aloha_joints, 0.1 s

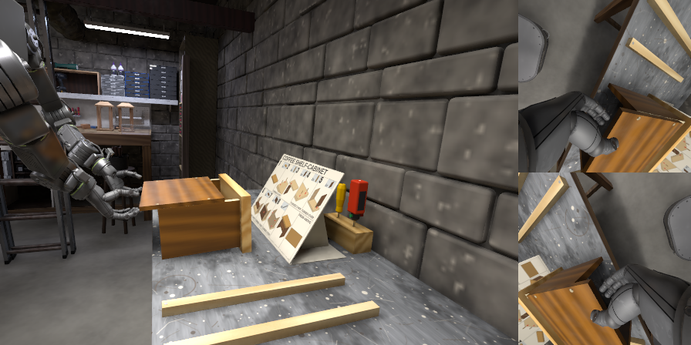R joints 50 42 -119 108 -28 -60 -76, 429 -129 160, 93 36 -1, 3 -11 -99, 31, tips 12 18 104, 18 62 106, 3 61 106, -10 62 102, -23 63 92. L joints 10 41 -68 107 -29 -46 -110, 425 104 162, 93 -37 0, -3 -7 100, 30, tips 12 -18 104, 17 -61 105, 4 -61 105, -10 -61 102, -23 -72 92. Torso joints 931. Base. Camera 485 -951 406, 34 92 -19, 94 -33 5
[0.174, 0.708, -1.184, 1.876, -0.508, -0.800, -1.916, 0.38, 0.012, -0.018, 0.104, 0.017, -0.061, 0.105, 0.004, -0.061, 0.105, -0.010, -0.061, 0.102, -0.023, -0.072, 0.092, 0.877, 0.732, -2.073, 1.878, -0.495, -1.050, -1.318, 0.38, 0.012, 0.018, 0.104, 0.018, 0.062, 0.106, 0.003, 0.061, 0.106, -0.010, 0.062, 0.102, -0.023, 0.063, 0.092, 0.931, 0.000, 0.000, 0.000]

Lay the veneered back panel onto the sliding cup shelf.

[0.179, 0.722, -1.185, 1.909, -0.489, -0.820, -1.930, 0.38, 0.012, -0.018, 0.104, 0.017, -0.061, 0.105, 0.004, -0.062, 0.105, -0.010, -0.061, 0.102, -0.023, -0.069, 0.092, 0.880, 0.753, -2.075, 1.927, -0.493, -1.075, -1.337, 0.37, 0.012, 0.018, 0.104, 0.018, 0.061, 0.106, 0.003, 0.061, 0.106, -0.010, 0.062, 0.102, -0.023, 0.063, 0.092, 0.931, 0.000, 0.000, 0.000]
